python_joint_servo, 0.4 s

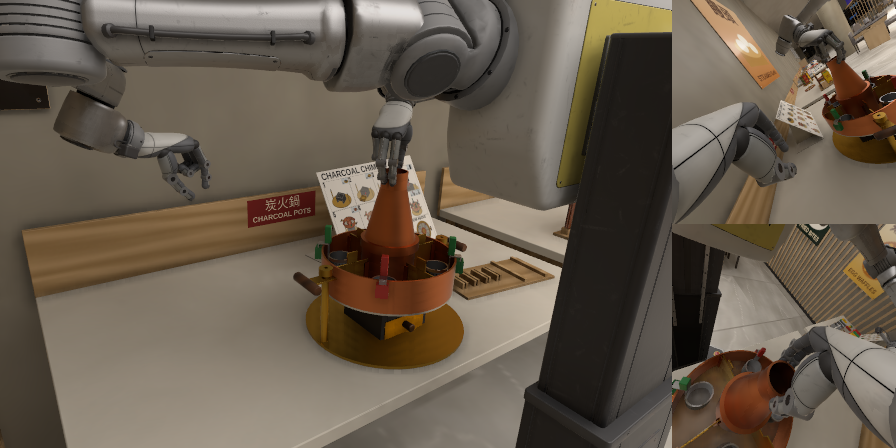R joints 81 47 -86 117 -69 48 133, 367 8 346, 0 0 -100, -50 87 0, 47, tips 13 18 134, 26 82 136, 7 81 135, -11 46 60. L joints 40 87 -51 100 153 -51 -84, 543 360 321, 11 -41 -91, -23 88 -42, 10, tips 15 -32 135, 17 -69 135, 7 -47 80, -11 -44 71. Torso joints 860. Base. Camera -345 653 577, 77 -54 -34, -57 -82 3
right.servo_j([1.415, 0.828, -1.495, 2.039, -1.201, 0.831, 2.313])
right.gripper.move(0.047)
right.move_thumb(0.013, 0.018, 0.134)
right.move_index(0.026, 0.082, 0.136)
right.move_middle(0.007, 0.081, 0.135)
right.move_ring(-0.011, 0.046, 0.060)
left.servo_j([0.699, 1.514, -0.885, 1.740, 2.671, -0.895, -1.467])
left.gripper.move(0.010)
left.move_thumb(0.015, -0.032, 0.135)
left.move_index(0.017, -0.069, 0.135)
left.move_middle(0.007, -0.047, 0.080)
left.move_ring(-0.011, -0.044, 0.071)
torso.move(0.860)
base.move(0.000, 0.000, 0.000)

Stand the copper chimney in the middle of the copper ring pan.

right.servo_j([1.414, 0.827, -1.495, 2.038, -1.201, 0.831, 2.313])
right.gripper.move(0.051)
right.move_thumb(0.013, 0.015, 0.134)
right.move_index(0.026, 0.085, 0.136)
right.move_middle(0.007, 0.082, 0.135)
right.move_ring(-0.011, 0.046, 0.061)
left.move_thumb(0.016, -0.032, 0.135)
left.move_ring(-0.011, -0.044, 0.072)
